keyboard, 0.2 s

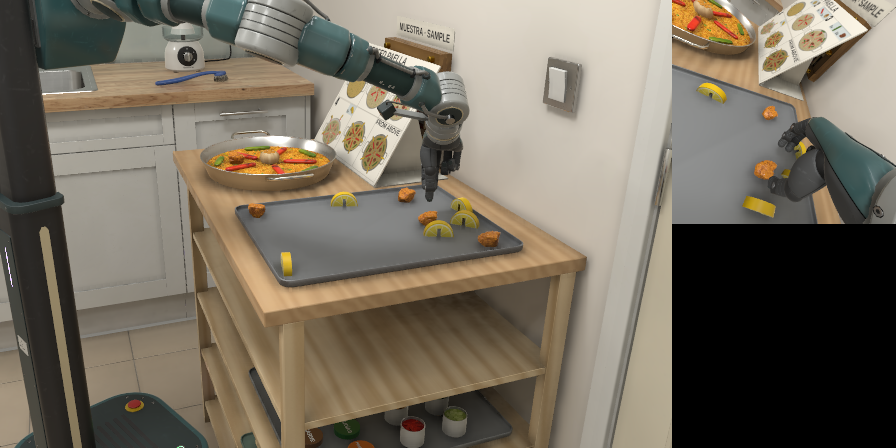R 186 442 1261, -1 100 0, 13 0 99, 46, tips 15 16 125, 24 77 125, 6 77 125, -10 40 66, -21 39 60. Base. Camera 519, 0 38 93, 100 -1 0

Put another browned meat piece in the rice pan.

> d1 s2
